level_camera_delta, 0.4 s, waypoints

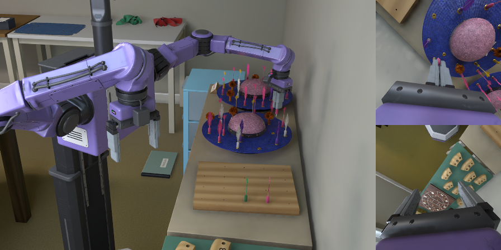R -122 526 912, 0 100 0, 79 0 61, 94. L 370 761 1679, 0 100 0, -53 0 85, 6. Base. Camera 965, 0 45 89, 100 0 0

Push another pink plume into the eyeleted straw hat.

R500500500 L501563536500489500494 B500500500
